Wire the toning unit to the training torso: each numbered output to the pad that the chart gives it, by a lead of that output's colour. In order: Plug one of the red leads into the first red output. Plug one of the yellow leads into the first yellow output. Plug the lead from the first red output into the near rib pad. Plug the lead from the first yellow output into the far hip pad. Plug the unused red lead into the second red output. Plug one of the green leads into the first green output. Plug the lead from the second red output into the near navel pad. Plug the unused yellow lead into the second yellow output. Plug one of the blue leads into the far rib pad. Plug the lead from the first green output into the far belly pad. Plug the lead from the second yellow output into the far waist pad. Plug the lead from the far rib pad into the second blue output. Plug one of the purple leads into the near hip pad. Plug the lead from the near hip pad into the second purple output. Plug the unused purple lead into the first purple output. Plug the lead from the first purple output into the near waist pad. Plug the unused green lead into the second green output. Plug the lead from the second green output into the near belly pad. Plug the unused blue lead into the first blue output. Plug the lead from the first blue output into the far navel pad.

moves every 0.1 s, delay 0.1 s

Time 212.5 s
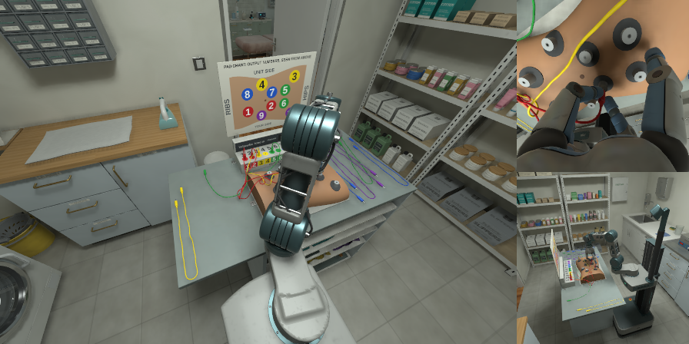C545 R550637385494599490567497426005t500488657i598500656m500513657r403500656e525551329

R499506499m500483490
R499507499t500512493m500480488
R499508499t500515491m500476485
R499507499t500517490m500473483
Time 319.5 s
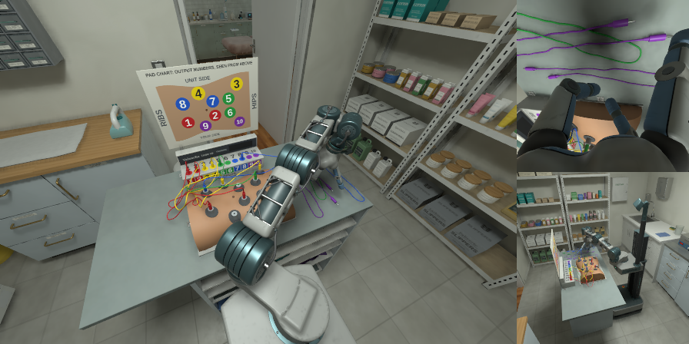C545 R558643389477597511457500410020t500481657i624500638m500519657r375500637e526589346

hold
hold
R503499499r502500501
R505498498
R506498497r502500502
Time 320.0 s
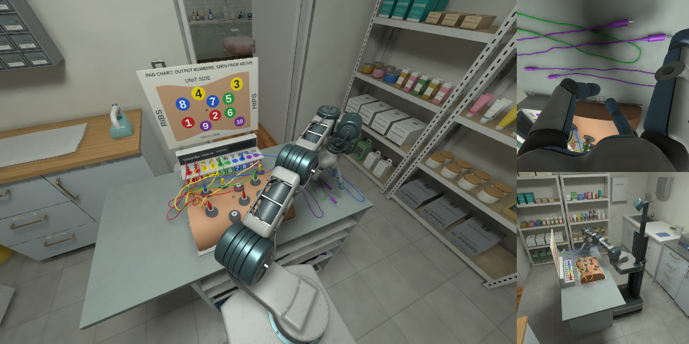C545 R558643389477597511457500410020t500481657i624500638m500519657r375500637e527588346

R507499497r503500503e503502495
R508499496r504500504e504503496
R508498496r506500506e504503495
R509497496
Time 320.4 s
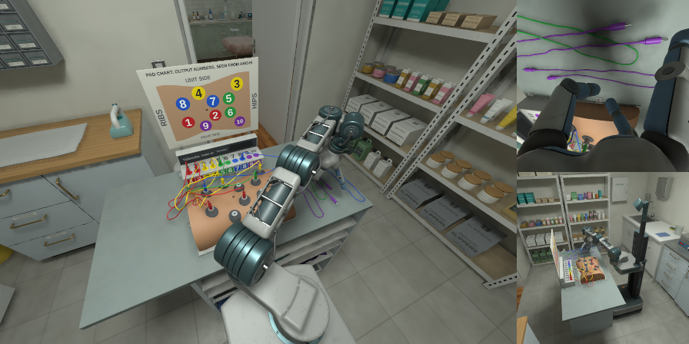C545 R560643388478597510457500410020t500481657i624500638m500519657r372500634e527589345

R510498495r508500508
R511498495r509500508
R506499497r501500501e504502496
R504499498r497500498e502503495
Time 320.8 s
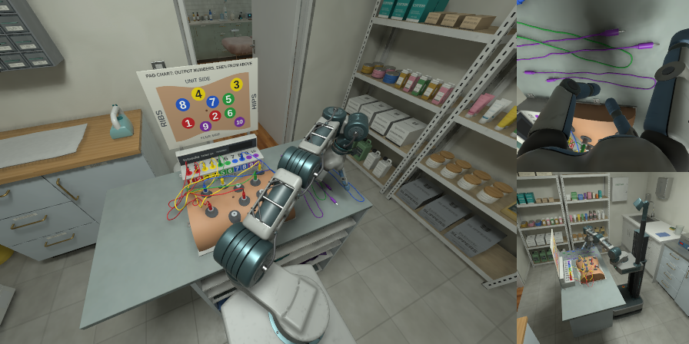C545 R563642386477597511457500410020t500481657i624500638m500519657r380500641e528590344

R504498497e502503496
R505498498r498500498e503500499
R504499498
R504499498
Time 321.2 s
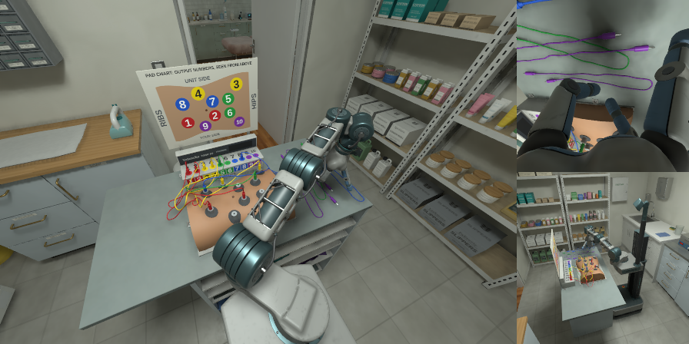C545 R565641385477597511457500410020t500481657i624500638m500519657r376500638e530589343

R506499497
R506499497
R505499498
R503499499
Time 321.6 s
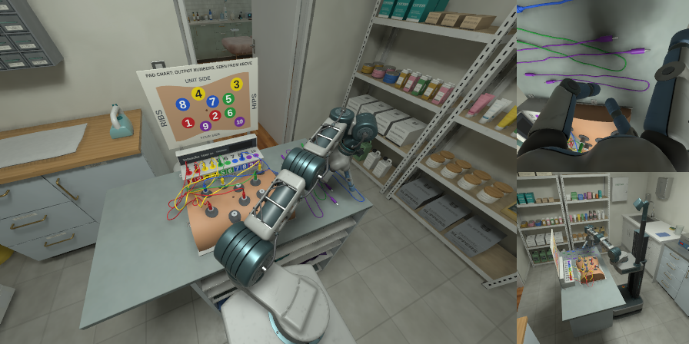C545 R567641384477597511457500410020t500481657i624500638m500519657r376500638e531589343

hold
hold
hold
R496501506500490499500
R491502512499479498500
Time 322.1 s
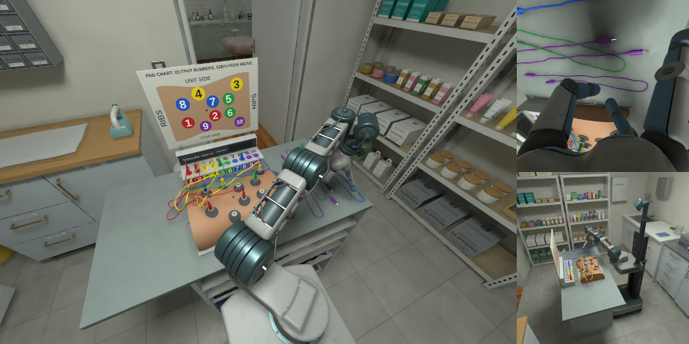C545 R568641384477597511458500409020t500481657i624500638m500519657r376500638e531589343

R487503517499471497500
R485503520500466496500
R484503521500463496500
R484504522501462496500
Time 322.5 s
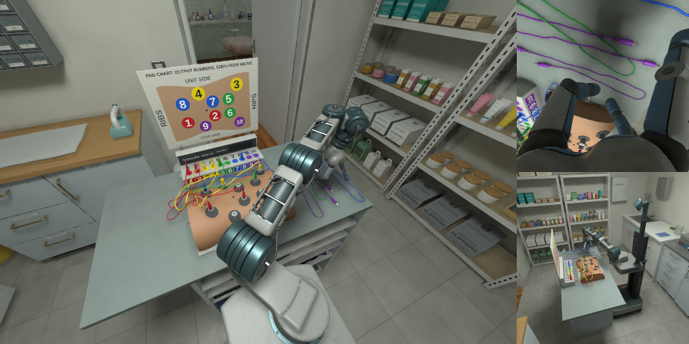C545 R562642392479598499503500400020t500481657i624500638m500519657r376500638e527587349

R484504522502462496500
R484503521502463497500
R483503521502463497500
R484504521503463497500
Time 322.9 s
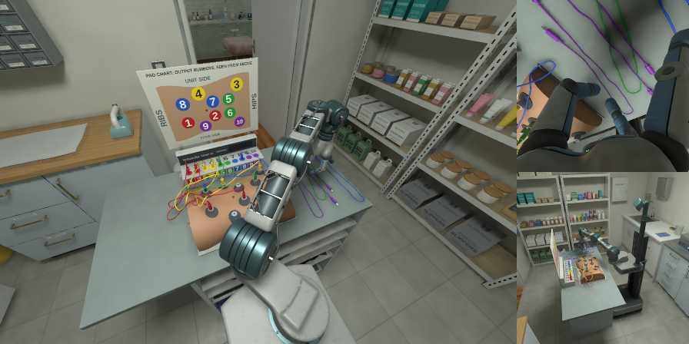C545 R555644401487599491556500417020t500481657i624500638m500519657r376500638e521585352

R484503521504463497500
R484503521504462498500
R484503521504462499500
R484503520504463499500e492494498
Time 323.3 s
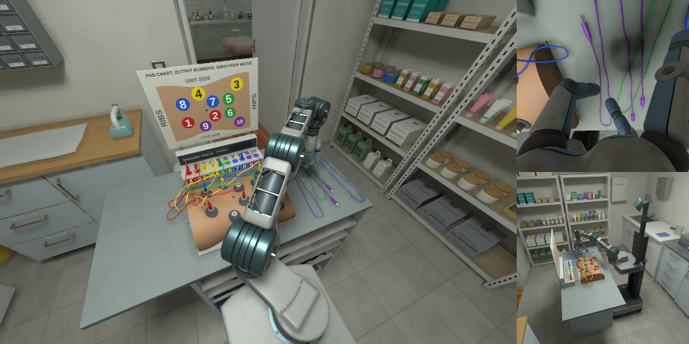C545 R549646410496599490592500461020t500481657i624500638m500519657r376500638e517583354

R484503520504463499500
R484503520505463500500
R485504521505463501500
R485503519504465501500
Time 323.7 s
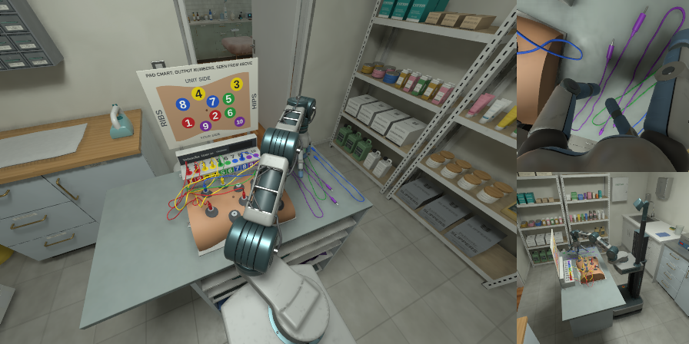C545 R542647418501600496599500516020t500481657i624500638m500519657r376500638e514580355

R488502516503471501500
R492502512502479501500
R496501506501489501500
R498500502
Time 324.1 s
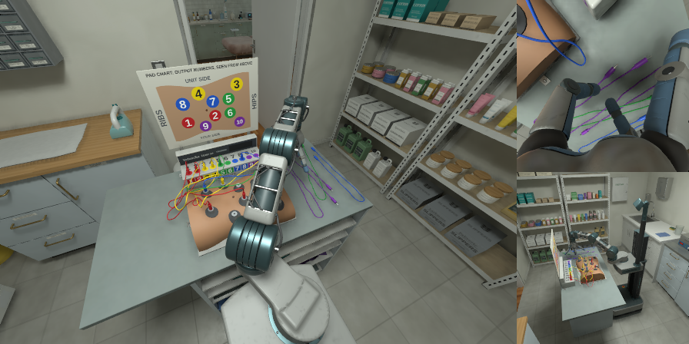C545 R537648425500600499585500553020t500481657i624500638m500519657r376500638e514581357

hold
hold
R497516505501500500500
R494531509
